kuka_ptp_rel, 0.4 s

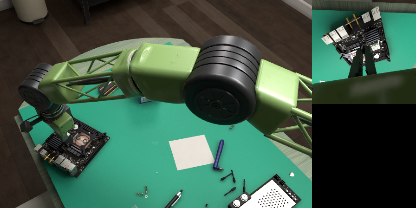R joints -12 72 47 0 61 -69, 1133 225 51, 0 0 -100, 99 -16 0, 9. Torso joints 670. Base. Camera 627 535 884, 31 -54 -78, -85 -52 2

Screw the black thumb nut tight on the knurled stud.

PTP_REL {A1 0.00, A2 0.00, A3 0.01, A4 0.04, A5 -0.05, A6 35.13}
GRIP(8.1)
